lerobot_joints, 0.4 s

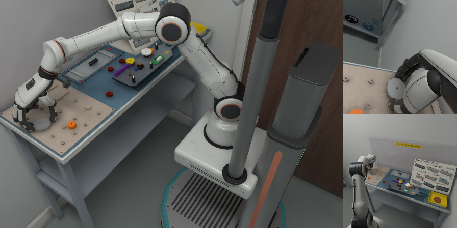R joints -28 29 84 22 46 -69, 634 413 21, 1 1 -100, 44 90 1, 57, tips 22 26 176, 34 104 178, 9 104 178, -14 57 92, -30 56 83. Torso joints 384. Base. Camera -232 810 872, 40 -59 -70, -83 -56 0
{"j1.pos": -27.8, "j2.pos": 29.5, "j3.pos": 83.8, "j4.pos": 22.0, "j5.pos": 46.1, "j6.pos": -69.3, "grip.pos": 42, "thumb_x.pos": 21.6, "thumb_y.pos": 26.0, "thumb_z.pos": 176.5, "index_x.pos": 33.8, "index_y.pos": 104.4, "index_z.pos": 178.0, "middle_x.pos": 9.0, "middle_y.pos": 104.4, "middle_z.pos": 177.9, "ring_x.pos": -13.9, "ring_y.pos": 56.9, "ring_z.pos": 92.0, "little_x.pos": -30.4, "little_y.pos": 55.7, "little_z.pos": 82.8, "t1.pos": 383.9, "forward.pos": 0.0, "left.pos": 0.0, "turn_left.pos": 0.0}

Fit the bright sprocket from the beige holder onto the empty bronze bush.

{"j1.pos": -27.7, "j2.pos": 28.7, "j3.pos": 83.2, "j4.pos": 21.1, "j5.pos": 47.4, "j6.pos": -68.8, "grip.pos": 30, "thumb_x.pos": 22.6, "thumb_y.pos": 38.0, "thumb_z.pos": 174.5, "index_x.pos": 32.8, "index_y.pos": 98.1, "index_z.pos": 177.1, "middle_x.pos": 9.0, "middle_y.pos": 97.4, "middle_z.pos": 175.9, "ring_x.pos": -13.8, "ring_y.pos": 56.9, "ring_z.pos": 85.4, "little_x.pos": -28.9, "little_y.pos": 56.9, "little_z.pos": 77.0, "t1.pos": 383.9, "forward.pos": 0.0, "left.pos": 0.0, "turn_left.pos": 0.0}
